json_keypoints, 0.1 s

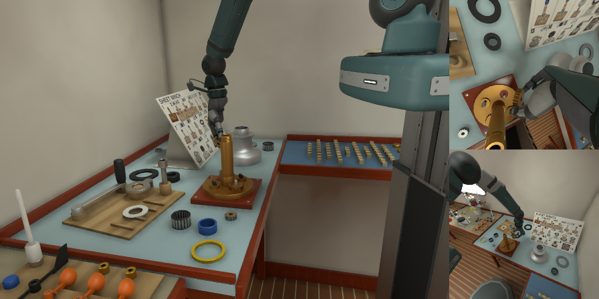R 429 -288 146, -17 64 -75, 10 -74 -66, 25, tips 15 19 124, 15 73 125, 7 45 63. Base. Camera 416 645 408, 0 -95 -30, -100 1 -4
{"arm": {"points": [448.9, -364.7, 236.2, 426.3, -271.0, 161.3, 431.0, -304.5, 131.5], "thumb": [14.6, 19.0, 124.2], "index": [14.9, 72.9, 125.5], "middle": [6.7, 45.2, 62.9]}, "base": [0.0, 0.0, 0.000]}

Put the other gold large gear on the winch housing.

{"arm": {"points": [443.7, -365.6, 222.0, 430.7, -269.4, 149.8, 427.3, -290.4, 128.7], "thumb": [15.3, 29.4, 122.4], "index": [16.1, 62.0, 123.6], "middle": [6.7, 45.2, 63.7]}, "base": [0.2, 0.0, 0.000]}
